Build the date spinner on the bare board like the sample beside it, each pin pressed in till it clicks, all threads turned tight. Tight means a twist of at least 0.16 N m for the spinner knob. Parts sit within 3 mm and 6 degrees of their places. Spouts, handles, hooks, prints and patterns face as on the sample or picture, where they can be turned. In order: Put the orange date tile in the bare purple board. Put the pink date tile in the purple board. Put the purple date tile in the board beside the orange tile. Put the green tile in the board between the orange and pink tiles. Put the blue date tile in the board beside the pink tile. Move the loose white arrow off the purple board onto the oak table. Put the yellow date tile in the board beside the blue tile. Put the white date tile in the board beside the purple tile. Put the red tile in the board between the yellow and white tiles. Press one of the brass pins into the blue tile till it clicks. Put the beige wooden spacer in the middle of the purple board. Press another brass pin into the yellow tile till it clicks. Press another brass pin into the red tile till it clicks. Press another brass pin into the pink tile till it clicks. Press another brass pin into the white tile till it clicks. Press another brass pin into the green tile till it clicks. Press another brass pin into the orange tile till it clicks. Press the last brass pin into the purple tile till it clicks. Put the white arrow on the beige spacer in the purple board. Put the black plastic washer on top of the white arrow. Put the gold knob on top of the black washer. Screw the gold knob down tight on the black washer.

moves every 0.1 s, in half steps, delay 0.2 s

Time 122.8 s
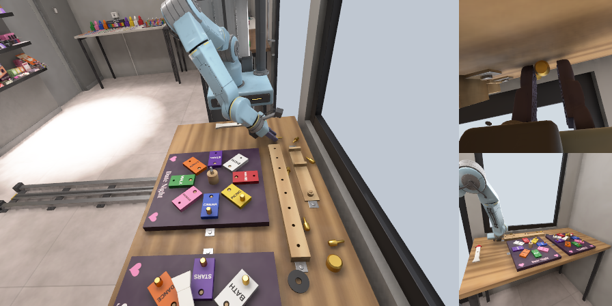C539 R532622415568572508498491600020e464515439

R498466497491502480504
R494486497490502478500
R497506499492500482500
R498508501496500489500
hold
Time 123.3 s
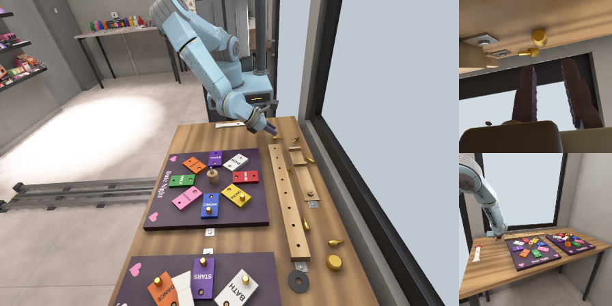C539 R532616415578563502498499600024e449521442

hold
hold
R502514499502500499500
R504524500
R504528500
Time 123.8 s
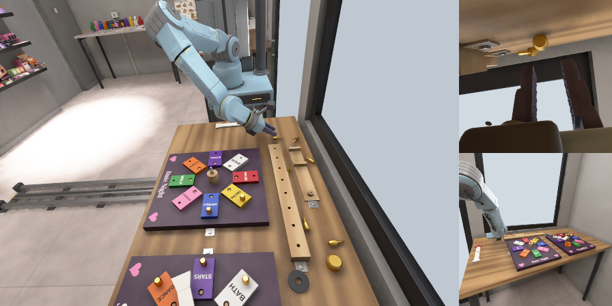C539 R532616415580561502498500600024e447522442

R502524503
R499516503
hold
hold
R500500500500500500482
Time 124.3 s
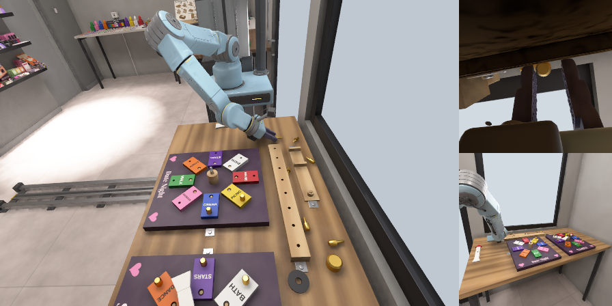C539 R532622415580560502498499600024e446528440

hold
hold
hold
hold
hold
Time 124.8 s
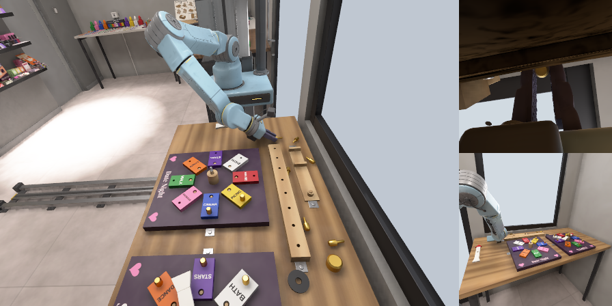C539 R532622415580560502498499600013e446528440

hold
hold
R500484500
R499464498
R496444489499498510500
